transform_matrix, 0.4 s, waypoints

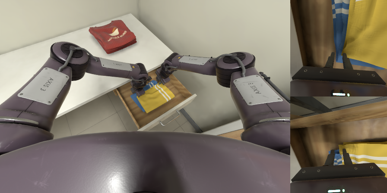R 625 -109 707, 23 14 -96, -82 -51 -27, 26. L 522 63 711, 23 15 -96, -81 -51 -27, 26. Base. Head 0 62. Camera 122 -1 1404, 47 0 -88, 0 -100 0
right matrix: 0.530 -0.815 0.232 0.625 -0.848 -0.510 0.145 -0.109 0.001 -0.274 -0.962 0.707; gripper: 0.026
left matrix: 0.534 -0.814 0.228 0.522 -0.845 -0.513 0.148 0.063 -0.004 -0.272 -0.962 0.711; gripper: 0.026
base: 0.000 0.000 0.000
head: 0.001 1.081

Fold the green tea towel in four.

right matrix: 0.530 -0.815 0.235 0.620 -0.848 -0.509 0.147 -0.112 -0.001 -0.277 -0.961 0.743
left matrix: 0.534 -0.814 0.228 0.517 -0.845 -0.512 0.151 0.061 -0.006 -0.273 -0.962 0.747
base: 0.000 0.000 -0.001
head: 0.001 1.077
